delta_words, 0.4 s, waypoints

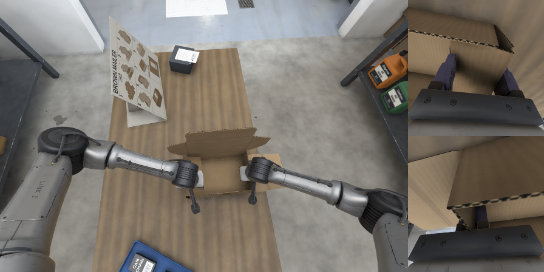R 189 794 146, -1 100 10, -100 0 -7, 3. L -44 749 105, 7 100 0, -100 7 -7, 63. Base. Head 3 68. Camera 1619, 0 93 38, 100 0 0

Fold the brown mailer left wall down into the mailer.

R left 2 down 1 near 2 close 2 L left 2 near 2 tipaway 0 open 10 B500500500
